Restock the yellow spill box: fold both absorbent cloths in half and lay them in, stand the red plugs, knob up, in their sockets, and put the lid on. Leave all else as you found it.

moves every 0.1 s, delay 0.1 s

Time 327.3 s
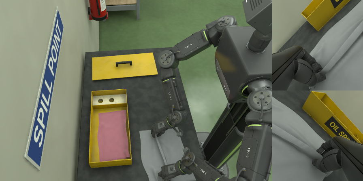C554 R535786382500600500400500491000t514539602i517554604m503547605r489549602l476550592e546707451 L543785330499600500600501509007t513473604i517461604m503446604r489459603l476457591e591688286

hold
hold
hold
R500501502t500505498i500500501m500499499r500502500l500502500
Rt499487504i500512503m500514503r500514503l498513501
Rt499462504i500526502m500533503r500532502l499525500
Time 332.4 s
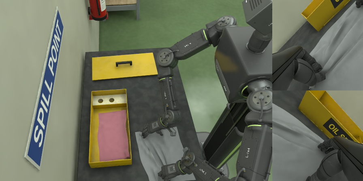C554 R528785382505600500400505491080t512489603i518590604m504591605r489590602l477588586e545706452 L543785331499600500600501509007t513473604i517461604m503446604r489459603l476457591e591688286

Rm499503500
hold
Rm498502500
hold
R499501501m498502500
hold
R499499502t500505501i500491501m500494500r500494500l500496502
R499495502t500511501i500486501m500488500r500489500l500492504e496494500
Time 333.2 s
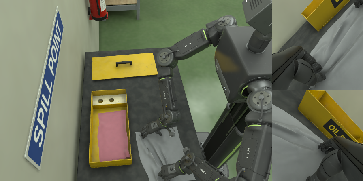C554 R527785381505600500401505491080t512490603i517589604m503591605r489590602l477587586e545705451 L543785331499600500600501509007t513473604i517461604m503446604r489459603l476457591e591688286

R500491502500500500500t500513501i500485501m500488500r500488500l500492504
R502488501500500501500t500512500i500494500m500488500r500489500l500494503
R503489501500500502500t500505500i500496500m500495500r500495500l500493502
R503491501500500503500t500504500m500495500r500496500l500496501
R504495501500500503500t500504500i500497500m500499500r500494500l500494501
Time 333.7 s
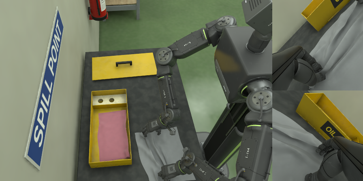C554 R527782382504600500400504491057t513505604i517573605m503575605r489575602l477575591e543703452 L543785330499600500600501509007t513473604i517461604m503446604r489459603l476457591e591688286

R505498501499500503500t500509500i500495500m500498500l500496500
R505501501499500503500t500501500i501500500r501500500l500501500
R504502501t500498500i500501500r500503500l500503500
R503503501t500496500m500499500
R502504501i500501500
